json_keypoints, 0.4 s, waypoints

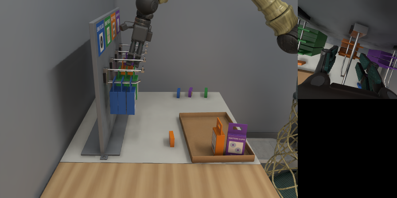R 848 -461 236, 20 -15 -97, -58 -82 1, 62. Camera 1418 489 522, -52 -76 -38, -83 56 -1
{"arm": {"points": [823.7, -442.7, 351.9, 871.9, -427.5, 235.7, 824.7, -494.2, 236.1]}}

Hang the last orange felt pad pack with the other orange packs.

{"arm": {"points": [715.8, -347.6, 378.5, 764.1, -332.4, 262.2, 716.9, -399.2, 262.7]}}
